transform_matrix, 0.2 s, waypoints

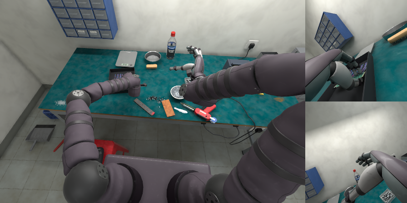R 614 -78 417, 70 64 -32, 71 -60 38, 114, tips 15 -24 137, 21 109 141, 4 109 141, -13 110 136, -28 111 118. L 800 258 30, 49 25 -84, -75 -38 -55, 9, tips 14 -27 141, 24 -49 141, 6 -51 139, -9 -37 58, -23 -35 52. Camera 45 7 869, 56 5 -83, 9 -100 0
right matrix: -0.052 0.709 0.704 0.614 0.492 -0.595 0.636 -0.078 0.869 0.379 -0.318 0.417; gripper: 0.114; thumb: 0.015 -0.024 0.137; index: 0.021 0.109 0.141; middle: 0.004 0.109 0.141; ring: -0.013 0.110 0.136; little: -0.028 0.111 0.118
left matrix: 0.451 -0.747 0.488 0.800 -0.893 -0.377 0.246 0.258 0.000 -0.547 -0.837 0.030; gripper: 0.009; thumb: 0.014 -0.027 0.141; index: 0.024 -0.049 0.141; middle: 0.006 -0.051 0.139; ring: -0.009 -0.037 0.058; little: -0.023 -0.035 0.052

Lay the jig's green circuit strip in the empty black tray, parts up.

right matrix: -0.052 0.708 0.704 0.614 0.493 -0.595 0.635 -0.078 0.869 0.380 -0.318 0.418
left matrix: 0.450 -0.779 0.436 0.786 -0.893 -0.392 0.223 0.252 -0.003 -0.490 -0.872 0.053; gripper: 0.018; thumb: 0.015 -0.024 0.140; index: 0.024 -0.058 0.141; middle: 0.006 -0.056 0.140; ring: -0.009 -0.034 0.066; little: -0.022 -0.032 0.060
